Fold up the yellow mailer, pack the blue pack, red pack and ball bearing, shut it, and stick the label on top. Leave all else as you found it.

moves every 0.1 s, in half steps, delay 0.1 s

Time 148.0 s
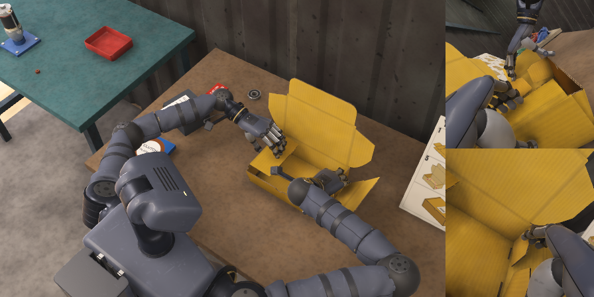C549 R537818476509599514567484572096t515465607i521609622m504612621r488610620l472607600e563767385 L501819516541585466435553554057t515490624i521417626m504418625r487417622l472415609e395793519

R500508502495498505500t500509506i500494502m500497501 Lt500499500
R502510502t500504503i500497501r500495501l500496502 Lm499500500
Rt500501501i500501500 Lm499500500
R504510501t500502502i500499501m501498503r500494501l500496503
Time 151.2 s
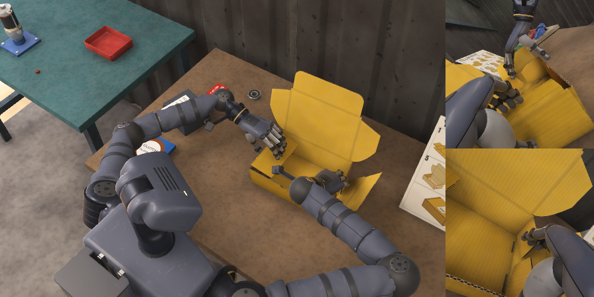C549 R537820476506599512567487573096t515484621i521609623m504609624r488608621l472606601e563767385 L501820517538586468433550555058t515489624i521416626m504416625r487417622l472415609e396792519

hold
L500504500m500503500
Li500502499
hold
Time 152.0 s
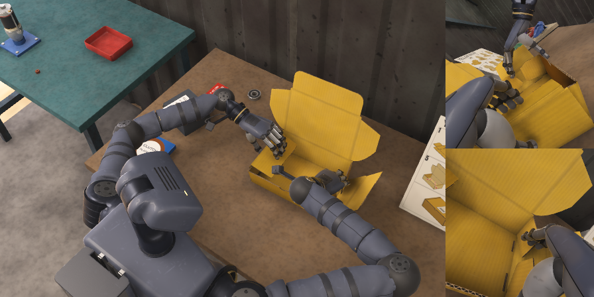C549 R537820476506599512567487573096t515485622i521609623m504609624r487609620l472607600e563767385 L501821517537588469432548556057t515489624i521417625m504417625r487417622l472415609e396792519

hold
hold
R502486502t500499499i500501499m500501499l500501500 L500506500500494500500i500502500m500504500
R502472502t500492496i500509494m500509494r500509495l500508494 L500500498500488500500m500505500
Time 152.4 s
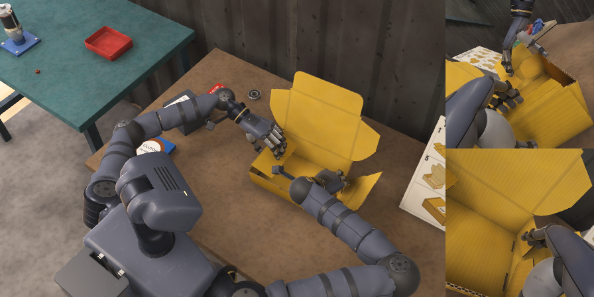C549 R537819476506599512567487573096t515485622i521609623m504609624r487610620l472607600e563767385 L501821517536588470431547556058t515489624i521416625m504416625r487417622l472415609e396791519

R508478503500498498500t502485491i500516489m500514490r500514491l498514487 L500498500498492500500
R513492506502498498500t502480486i500517487m500516488r500517488 L502498500498498498500i499502500m500504500
R517500507502496498500t499486489i500514489m500512491r500511491
R515500507502496498500t499494493m500508493r500508493l499505495 Li499500500
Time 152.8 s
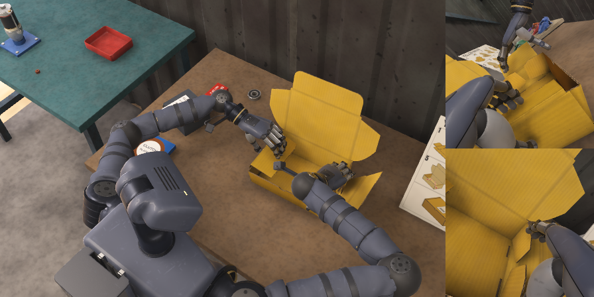C549 R539815477507599513566486574096t517468611i521624612m504624613r487625610l470620588e563765384 L501820517539587471430548552056t515489624i521418625m504419625r487417622l472415609e394792519

R515500509503498496500t499498497r500504496 Li500499500
R513500508505496497500i500501499m500502498 Lm500501500
R507502505l500501498
R504504501 L500500500m499500500
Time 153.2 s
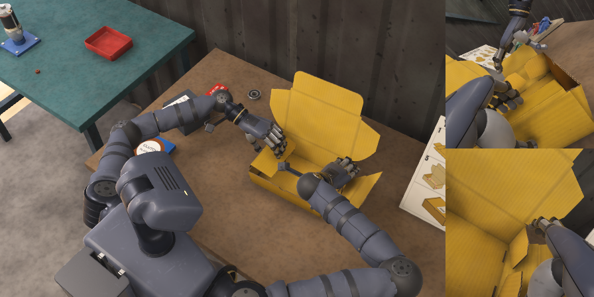C549 R542815479508598515563483575096t515464607i521630607m504630608r487631605l470624585e564766383 L501820517539588471430548552056t515489624i520418625m505419626r487417622l472415609e394792519

R500510500
R500516500
R500518500
R500516500 Lm500500499
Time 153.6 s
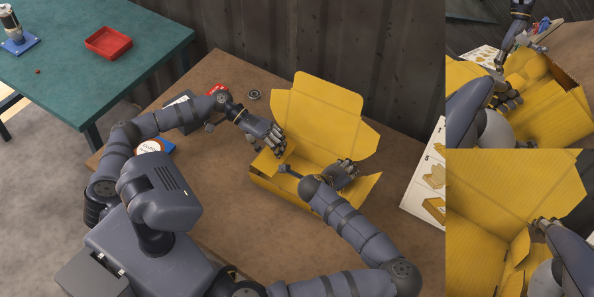C549 R542818479508598516563483575096t515463606i521630607m504630608r487631605l470623586e564767383 L501820517539588471430548552056t515489624i521418625m504418626r487417622l472415609e394792519

R500512500
hold
hold
Li501500500
Lm500500501
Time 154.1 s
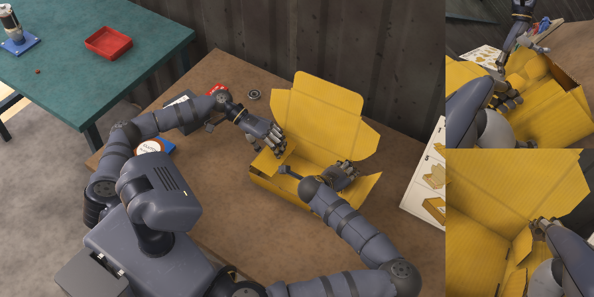C549 R542819479508599515563484576096t515463606i521630607m504630608r487631605l470623586e564768383 L501820517539588471430548552057t515489624i521417625m504417625r487417622l472415609e394792519

Rt499501500
L500502500
Rt499501501 L496500499
hold
Rt500502502 L500500500
hold
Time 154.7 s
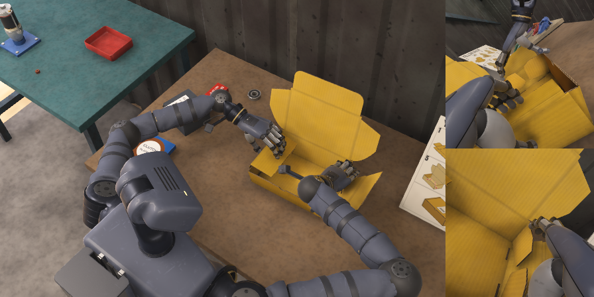C549 R542819479508599515563484576096t515463606i521630607m504630608r487631605l470623586e564768383 L500820517539588471430548552057t515489624i521417625m504416626r487417622l472415609e393792519

Lm501502499
R502508500t500501501i500495504m500496504r500496504l501495505 Li499501500
R502516500i500487510m500488510r500488510l502494506
R500524500t500500501i500487510r500488510l501495506
R500518502500500500500t500501501i500496503m500497502r500495504l500501499e499500504 Lm500501500
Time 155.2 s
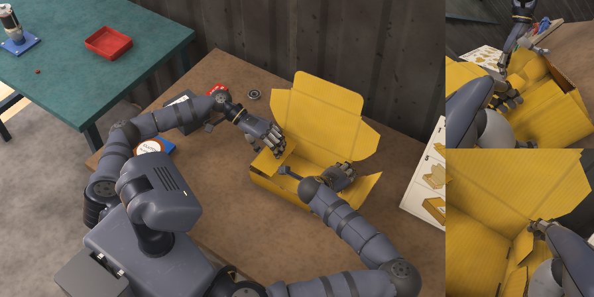C549 R542820479508599515563484576096t515463606i521622613m504624614r487624611l472616593e564768383 L500820516539588471430548552057t515489624i521417625m504417625r487417622l472415609e393792519

R498514502498500502500t500505504i500503497m500502497
R497510504498500502500
R497506504498498502500 Lm500501501
R497502506498498502500 Li501500500
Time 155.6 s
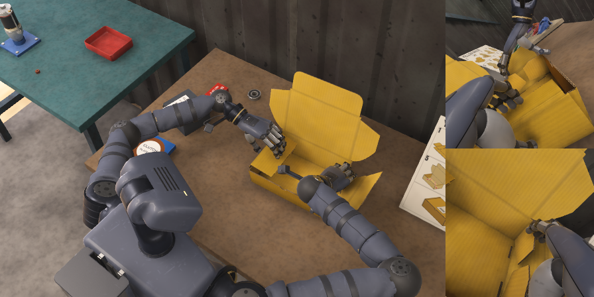C549 R541820479506599513563486576096t513465607i521622613m503626612r487622613l472618591e563767384 L500820516539588471430548552057t515489624i520417625m505417625r487417622l472415609e393792519

R495502505498500502500
R497504504t502504503i500499501m501498501r500499501l500498502 Lm499501500
R500508502
hold
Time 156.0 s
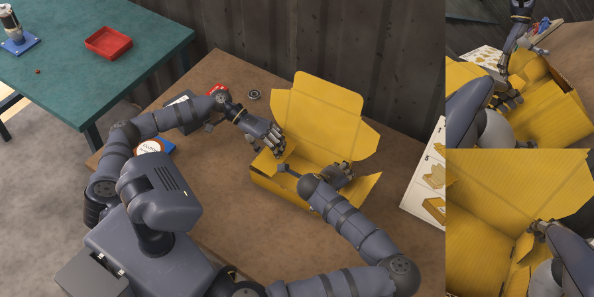C549 R541820479506599512563487577096t514467609i521622613m504626611r487621613l472617592e563767385 L500820517539588471430548552057t515489624i521417625m504417626r487417622l472415609e393792519

Rt501503502m500498502r500499501
Rt501503502i500499500
Rm500497502r500499500
Rt501503502
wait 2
R500510500 Lm500501499
R500510498
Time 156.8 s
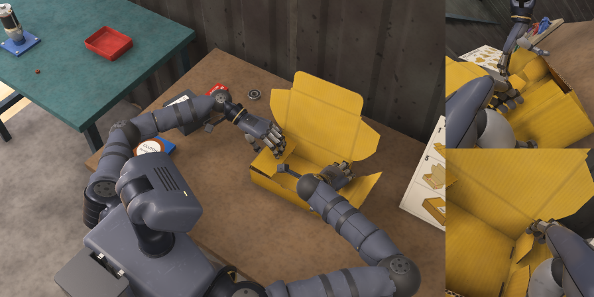C549 R541820479506599512563487577096t514469611i521621613m504626612r487620614l472616593e563767385 L500820516539588471430548552057t515489624i521417625m504417626r487417622l472415609e393792519

R498512498
R498512498
R498514498
R501514496 Li499500500m501500500
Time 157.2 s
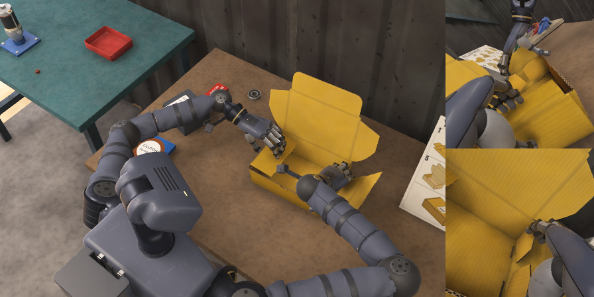C549 R540820479506599512563487577096t514469611i521621613m504626612r487620614l472616593e563767384 L500820516539588471430548552057t515489624i521417625m504417625r487417622l472415609e393792519

hold
hold
Lm500501501
hold
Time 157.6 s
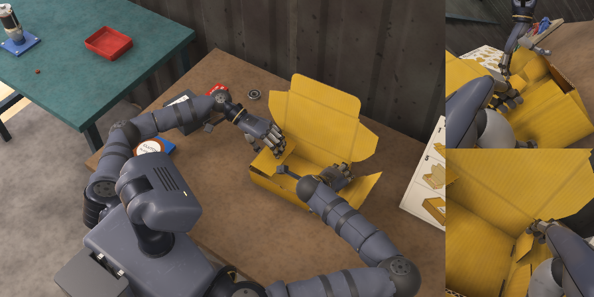C549 R540820478506599512563487577096t514469611i521621613m504626612r487620614l472616593e563767384 L500820516539588471430548552057t515489624i521417625m504417625r487417622l472415609e393792519

hold
hold
R500508498495500503500
R499504496491500507500
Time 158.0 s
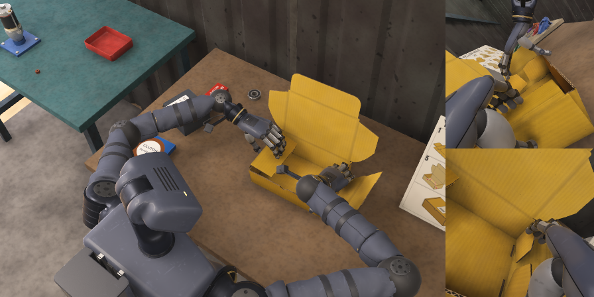C549 R540820478506599512563487577096t514469611i521621613m504626612r487620614l472616593e563767384 L500820516539588471430548552057t515489624i520417625m504417626r487417622l472415609e393792519

R497504495491500507500i500500501
R497504495490500508500r500503498l500502498
R497506495492500509500t500502501i500499501 Lm499501499
R497508495493500507500t500503502i500498501m500497503
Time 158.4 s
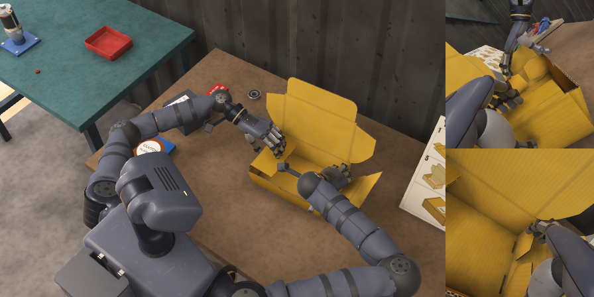C549 R539820477502600507563494577096t515471612i521621614m504625612r487620613l472616593e563766384 L500820516539588471430548552057t515489624i520417625m504417626r487417622l472415609e393792519

R497508495493500505500t500503503i500498501
R499508496t500504502i500498501m500497502 Li501500500
Rt500504502i500497501m500496502 Lm500501500
Rt500505503i500497502m500495503
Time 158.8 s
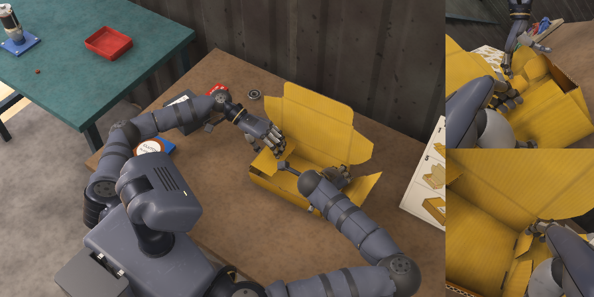C549 R538820476500600505564496577096t515475615i521619615m504625612r487623612l471618591e563766384 L500820517539588471430548552057t515489624i521417625m504417625r487417622l472415609e393792519

Rt500505503i500497502m500495503
R500508500495500503500t500504502i500497501m500495503
Rt500505502i500496501m499494503
Rt500507503i500496502m499493504 Li500501500
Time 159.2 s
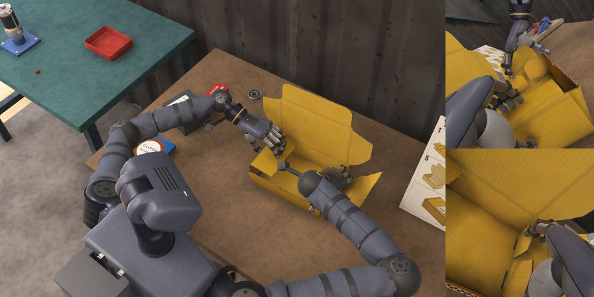C549 R538820476500600505563497577096t515481618i521615617m505623613r487623612l471618591e563766384 L500820517539588471430548552057t515489624i521417625m504417625r487417622l472415609e393792519

Ri500496502r500493505l500494505
R500512498t500502501i500499501r500492505l500494506 Lm501501501
R500514498t500497499i500501500m500494504r500492505l500494505
Rt500494498i500503500l500497503
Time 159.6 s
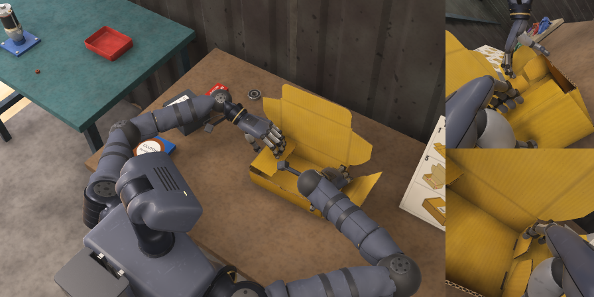C549 R538819476500600505563496577096t515485620i521611619m504623614r487617615l471614595e563766385 L500820517539588471430548552057t515489624i521417625m504417625r487417622l472415609e393792519

Rt500494497i500507497m500498502r500505497l500506495
Rt500494497r500508495 Lm500502500
Rt498492496i500507496m500499501
R502514498t491495498
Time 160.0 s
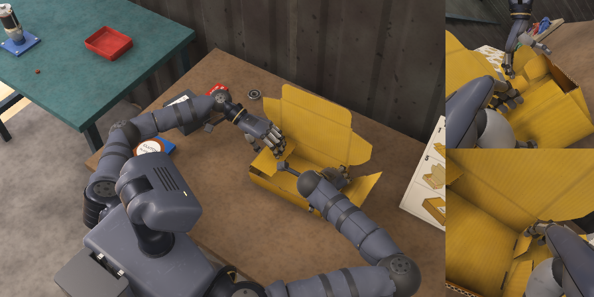C549 R538820476501600505563496577096t515479617i521617617m504623614r487619615l471616593e563766385 L500820517539588471430548552057t515489624i521417625m504417626r487417622l472415609e393792519

Rt480507502r500501499
Rt484517506 Lm500501499
Rt490517505
Rt498512504
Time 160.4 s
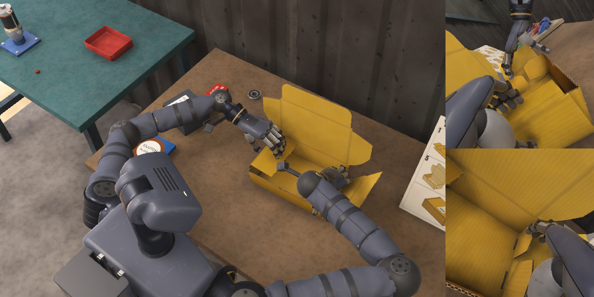C549 R538820476501600505563496577096t499481618i521621614m505623614r487622612l471618591e563766384 L500820516539588471430548552057t515489624i521417625m504417626r487417622l472415609e393792519

Rt499514504
R502512500495500505500t499514503
Rt500510502
Rt500502501 Li499500500
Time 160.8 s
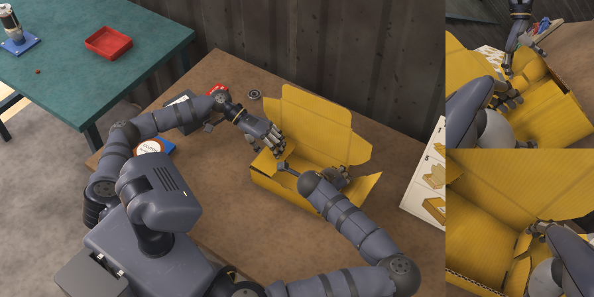C549 R538820476500600505563496577096t496496622i521621614m504624614r487622612l471618591e563766384 L500820516539588471430548552057t515489624i521417625m504417625r487417622l472415609e393792519

Rt500498500m500499502
Rm500500501
hold
hold
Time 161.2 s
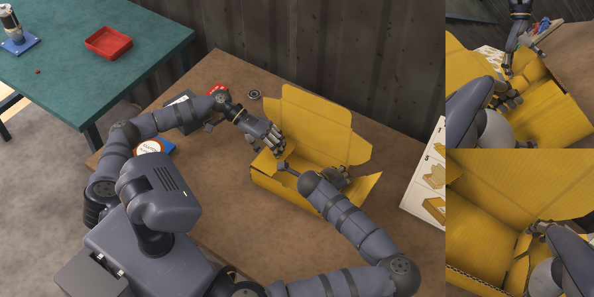C549 R538820476500600505563496577096t496497622i521621614m504624614r487622612l471618591e563766384 L500820516539588471430548552057t515489624i520417625m504417625r487417622l472415609e393792519

hold
Li501500500
L502506502
L502510502502498502500
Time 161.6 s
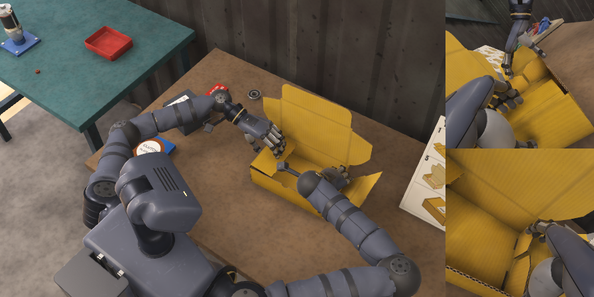C549 R538820476500600505563496577096t496496622i521621614m504624614r487622612l471618591e563766384 L500820516539588471430548552057t515489624i521417625m504417625r487417622l472415609e393792519

L502512502501498504500
Lm500501501
hold
hold
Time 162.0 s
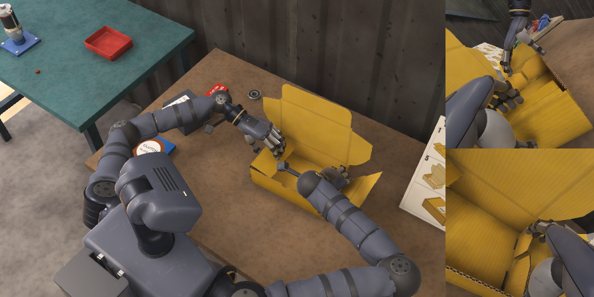C549 R538820476500600505563496577096t496496622i521621614m504624614r487622612l471618591e563766384 L500821517538588472429547552057t515489624i521417625m504417625r487417622l472415609e393792519

L504508499505502507500t500495500m499500500r500505500l500506500
L506512499510502514500m500500499
L506512499511500516500r500505500l500506500
L504514501513498519500t500496500r500501500l500506500
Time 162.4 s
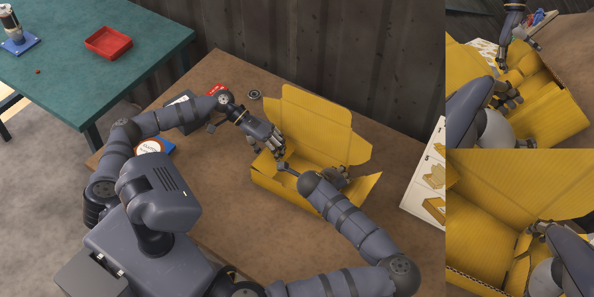C549 R538820476500600505563496577096t496496622i521621614m504624614r487622612l471618591e563766384 L500822516532592476426540555053t515485624i521417625m504417625r487421622l472420609e395790520

L502514502513500519500t500496500l500506500e513474506
L502516502513500519500t500496500r500499500l500506500e515472507
L502516502513500519500t500496500l500506500
L502514502511500516500t500496500l500506500
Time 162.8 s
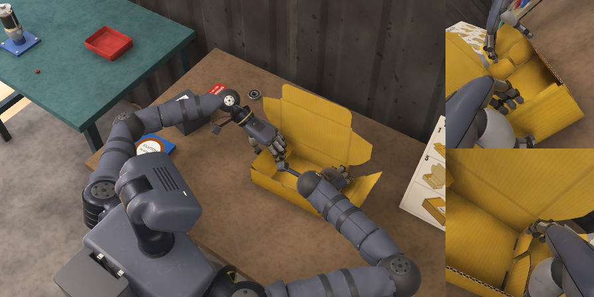C549 R538820476500600505563496577096t496496622i521621614m504624613r487622612l471618591e563766384 L500825517519597486422524557049t515481624i521417625m504417625r487420622l472427609e397785521

L500512502510500514500t500496500l500505500
L499512504509500516500t500496500l501500500
L499512504509500516500t500496500
L499510504509500516500
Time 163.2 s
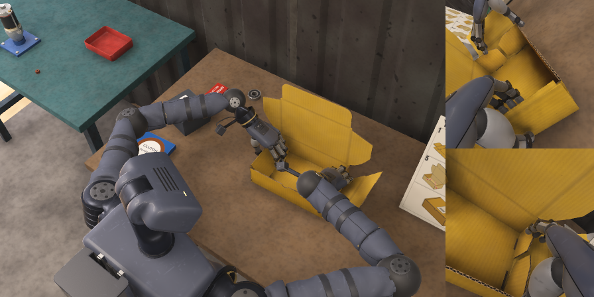C549 R538820476500600505563496577096t496496622i521621614m504624613r487622612l471618591e563766384 L499827517508600494420510559044t515477624i521417625m504417625r487420622l472430609e401782521

L497508504510500514500t500496500
L497508504508500512500t500496500
L499506504508500512500
L499504506508500512500t500497500
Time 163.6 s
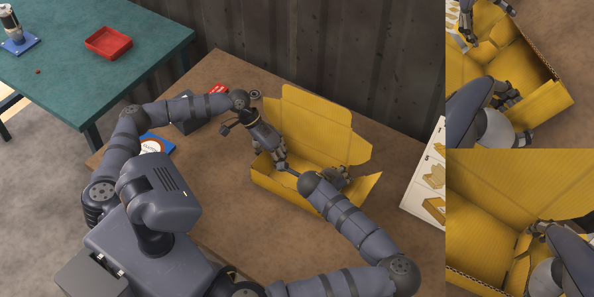C549 R538820476500600505563496577096t496496622i521621614m504624613r487622612l471618591e563766384 L498829518498600501420498559040t515472624i521417625m504417625r487420622l473429609e404779522

L499502504507500509500t500497500
L499504504505500509500t500497500l499500500
L500504502503500507500t500497500
L502504502501500504500t500497500
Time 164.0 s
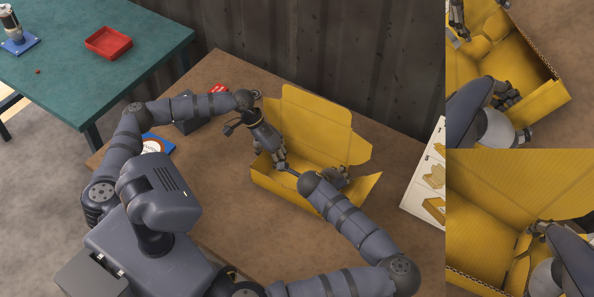C549 R538820476500600505563496577096t496496622i521621614m504624613r487622612l471618591e563766384 L498829518491599506420489559037t515469624i521417625m504417625r487420622l473428609e406776522

hold
Lt500497500
Lt500497500
hold
Lt499497500
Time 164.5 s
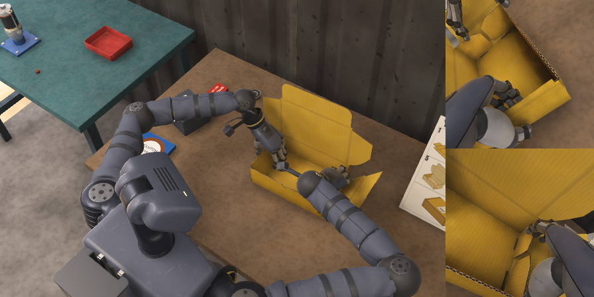C549 R538820476500600505563496577096t496496622i521621614m504624613r487622612l471618591e563766384 L498829518490599507420488559033t516465624i521417625m504417625r487420622l472428609e407776522

Lt499497500
Lt500497500
Lt501494497i499505500m500502500r500501500l500492500
Lt503478490i499513499m500506499r500503500
Lt505465481i499522497m500511499r500506499
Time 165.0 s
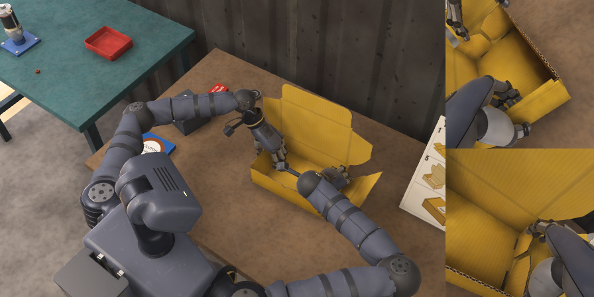C549 R538820476500600505563496577096t496496622i521621614m504624613r487622612l471618591e563766384 L497829519490599507420488559029t515462624i521418625m504418625r487420622l472424609e407776522

Lt505464479i500522496m500511498r500507499
R500512498 Lt504468481i500523495m500511498r500507499l500503500
Lt503473484i499523494m500511497r501508499
Lt503477486m500511497r501508499
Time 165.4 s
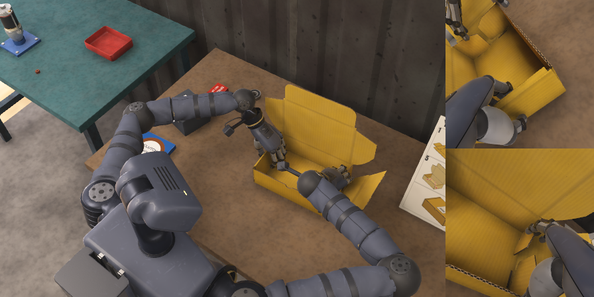C549 R538820476500600505563496577096t496497622i521621614m504629612r487622612l471618591e563766384 L497829519490599507420488559012t516450619i521423625m504423625r487424621l472422609e407776522

Lt503478488i499522495r500508499l500502500
Ll500501500
Li500521495r500508498
L502498500502498500500t503476487m500509498l500502500
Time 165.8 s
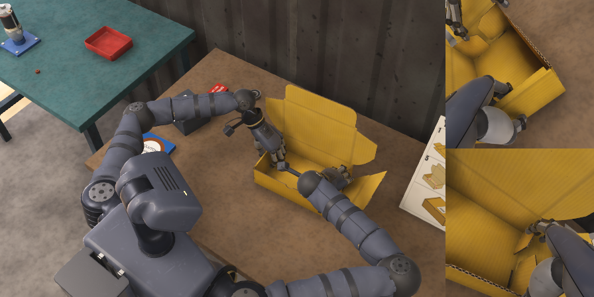C549 R538820476500600505563496577096t496497622i521621614m504629612r487622612l471618591e563766384 L497829519490599507420488559010t516451620i521425625m504425624r487427621l472424609e407776522

hold
L502500500
Lt503475485i499521494m501509497
hold
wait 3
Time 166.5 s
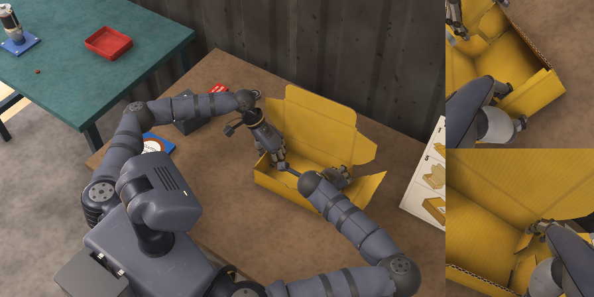C549 R538820476500600505563496577096t496497622i521621614m504629612r487622612l471618591e563766384 L497829519490599507420487559010t516451621i521426625m505426624r487427621l473426609e407776522

Lt502475486m500509497
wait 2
R502502500
R502494500
R502474502
R498454502500498502500 Lt502477487i500521494m500510497r501507498l500501500
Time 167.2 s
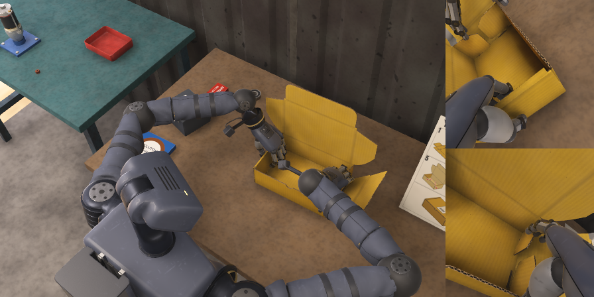C549 R539819476499600504563498577096t496497622i521621614m504625614r487622612l471618591e563766384 L498829519490599507420487559009t515450621i521426625m504426624r487427621l473426609e407776522

R485446504505488495500e501472494 L500500500500500500500
R473450505510478488500e501474492
R468462509515474486500
R468474509515474486500
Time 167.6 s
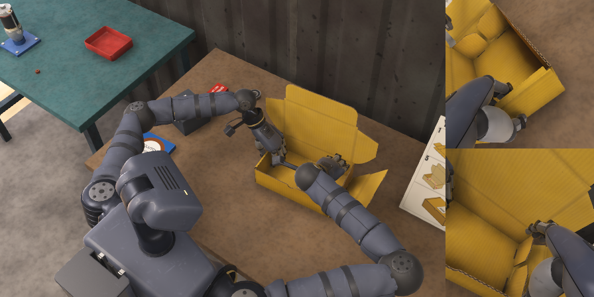C549 R535808478504599509554490584096t496497622i521621614m504624615r487622612l471618591e563761384 L498829519490599507420487559008t516450621i521426625m504427624r488428621l473427609e407776522

R481486505510484492500
R494496501505494497500 Lt501478489i499522494
hold
R500500500
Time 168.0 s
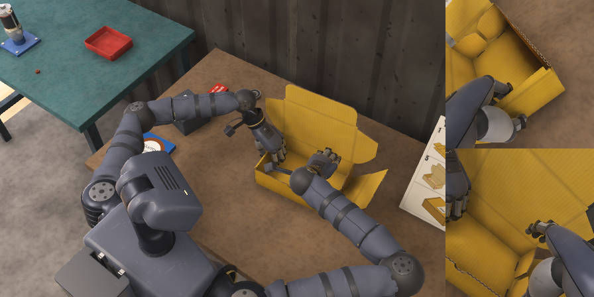C549 R532805479508598516544482588096t496497622i521621614m504624615r487622612l471618591e563761383 L498829519490599507420487559008t516450621i521427625m504427624r488428621l473427609e407776522

Lt502475486i499523493m500511496r500506499l500503500
hold
R498498500
R498498498
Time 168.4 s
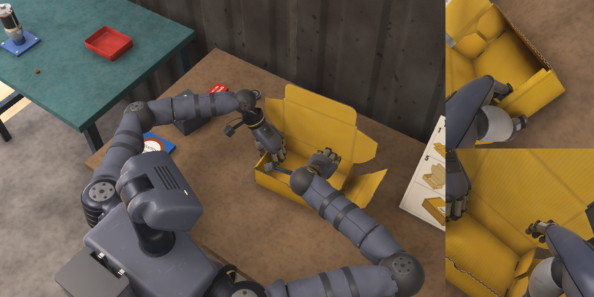C549 R532805479508598516544482588096t496497622i521621614m504624615r487622612l471618591e563761383 L498829519490599507420487559008t515451622i520428625m504428624r487429621l473429609e407776522

hold
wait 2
Rt501499500i500499501
Rt506497501i500494505m500496503r500498501
Rt513493501i500489508m500490507r500494505l500497503
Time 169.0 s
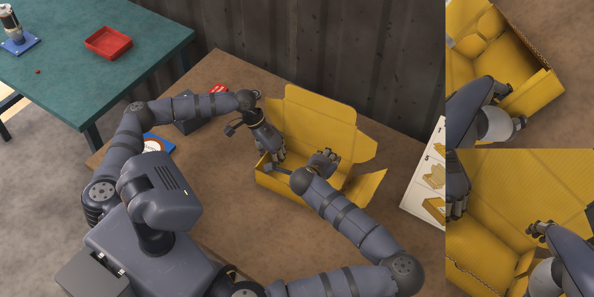C549 R531805479508598516544482588096t497497622i521621615m504624615r487622612l471618591e563760383 L498829519490599507420487559007t515451622i520428625m503428624r487429621l473430609e407776522

Rt514492500m500485509r500489507l500493506
Rt513494500i500489506m500487508r500492506l500490509
Rm500491504r500490505
Rt504498500l500494504
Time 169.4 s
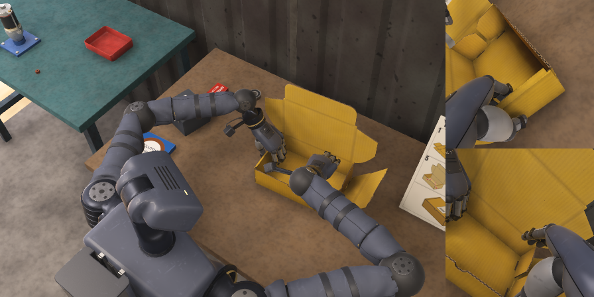C549 R531805479508598516544482588096t513489623i521608623m504609624r487612619l471610598e563760383 L498829519490599507420487559007t515451622i520428625m503428624r487430621l473430609e407776522

Rl500496502
hold
Rt500502500i500495501m500497500r500496501l500497502
Rt500510501i500485501m500488500r500488500l500492504 L498498502500502500500
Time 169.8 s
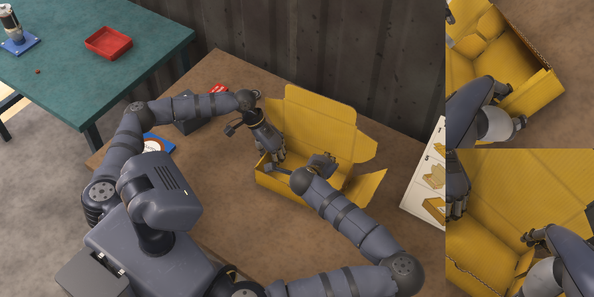C549 R531805479508598516544482588096t515488623i521606624m504606625r487607621l472602604e563760383 L498829519490599507420487559007t515451622i520428625m503428624r487430621l473430609e407776522

R496500499t500514501i500485501m500487500r500487500l500489505 L497498506500504500500
R465502516t500514501i500489500m500487500r500488500l500491504 L497500508500506500500t502474486m501510497r500506498l500499500
R425506536502500498500t500506500m500494500r500495500l500496502 L497500508500506500500
R403510546505500497500i501500500m500499500r500495500e468498600 L496500510500506500500
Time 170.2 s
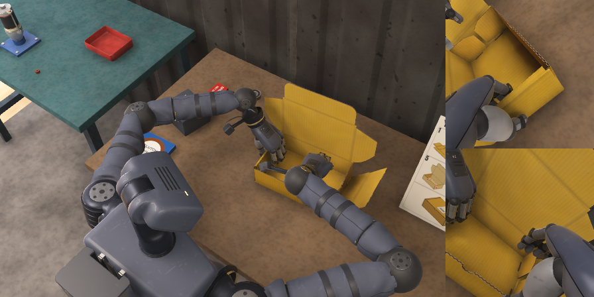C549 R526805481508598516544482588073t515502624i521589625m504592625r487592621l472591609e563761386 L497829520490599508422487562007t515450622i520428625m504429624r487430620l473429609e408776522

R400510548505500497500t500506500i500496500m500499500e460500603 L496500510500506500500
R402508548507500497500t500502500i500499500m500498500r500498500e450504603 L497500508500506500500i500523492l500501500
R401510546t500505500i500498500m500498500r500499500e440506601 L499500506500506500500
R401510546504500499500t500499500i500501500m500498500e435506594 L499502504
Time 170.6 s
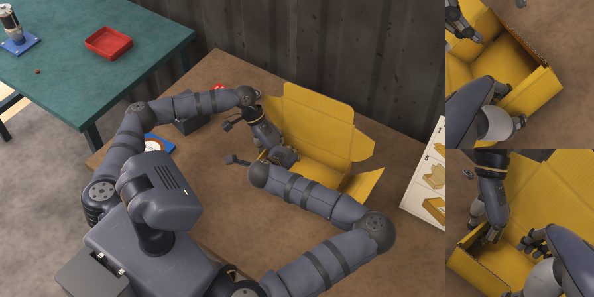C549 R504808492510597520544477587067t515506624i521587625m504590625r488589621l473590609e554761408 L497829522490599508425487565006t516450622i520428625m504429624r487431620l473429609e408776521

R405510544507500497500e430506585 L500504502
R436506529 L498506502e500500500
R476502510 L498506500e498498500
L500508498e500500500
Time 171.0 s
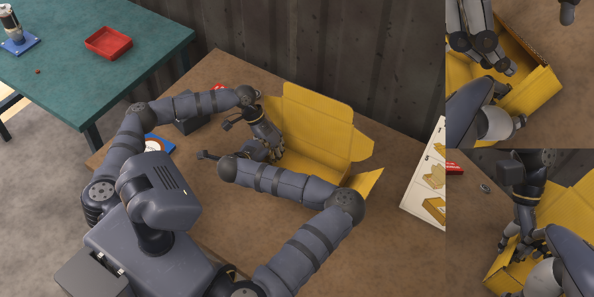C549 R488809501512597523544474586067t515506624i521588625m504589625r488589621l473590609e541762426 L496830523490599508426488566005t516449622i520428625m504429624r487432620l473430609e409776521

Le500504500
hold
hold
hold
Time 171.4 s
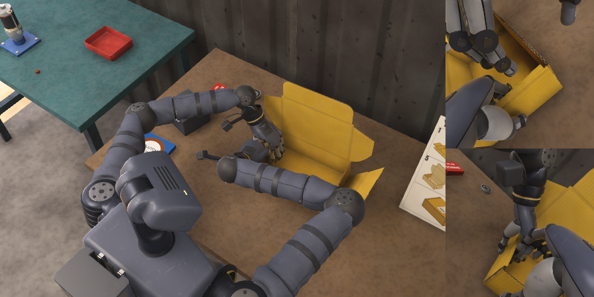C549 R488809500512597523544474586068t515506624i521588625m504588625r488589621l473590609e541762426 L496830522491599508426488566005t516449622i520429624m504430624r487432620l473430609e409776521

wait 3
R502500500
hold
hold
R507514497500494500500 Lt500475486r501504500
R511524494500486500500
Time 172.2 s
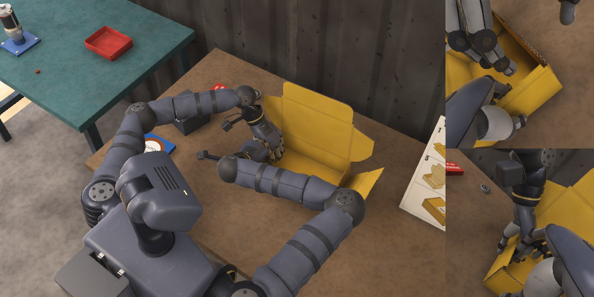C549 R488809500512597523544474586068t515506624i521588625m504588625r488589621l473590609e541762426 L496830522491599508426487566005t516449622i520429624m504430624r487432620l473430609e409776521

R511518496
hold
L500506500
hold
